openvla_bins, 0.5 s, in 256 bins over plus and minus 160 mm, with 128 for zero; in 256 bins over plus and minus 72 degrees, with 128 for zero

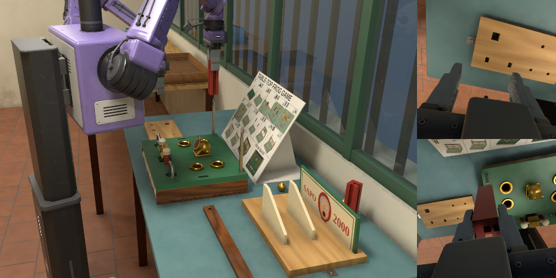R 17 -253 1459, 0 93 38, 28 37 -89, 33. L -208 -207 1753, 0 92 38, 32 36 -88, 69. Base. Camera 653, 0 -92 -38

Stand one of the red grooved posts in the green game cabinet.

131 135 129 128 129 128 64 128 128 128 128 128 128 187 128 128 128
